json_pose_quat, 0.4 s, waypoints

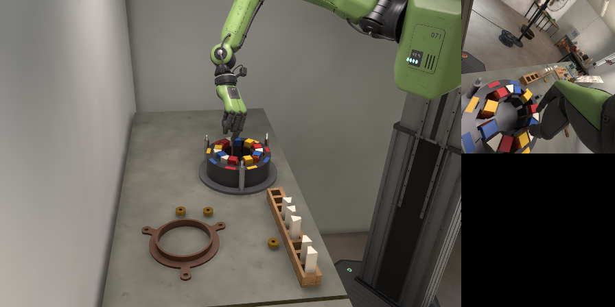R 446 -363 141, 23 -7 -97, 17 99 -3, 16, tips 15 25 125, 15 69 126, 7 43 74, -9 40 66. Base. Camera 1164 494 725, -56 -66 -50, -77 64 2
{"arm": {"position": [0.446, -0.363, 0.141], "rotation": [0.116, 0.082, 0.990, -0.025], "gripper": 0.016, "thumb": [0.015, 0.025, 0.125], "index": [0.015, 0.069, 0.126], "middle": [0.007, 0.043, 0.074], "ring": [-0.009, 0.040, 0.066]}, "base": [0.000, 0.000, 0.000]}

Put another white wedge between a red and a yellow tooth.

{"arm": {"position": [0.446, -0.362, 0.142], "index": [0.015, 0.068, 0.126], "middle": [0.006, 0.044, 0.074]}, "base": [0.000, 0.000, 0.211]}
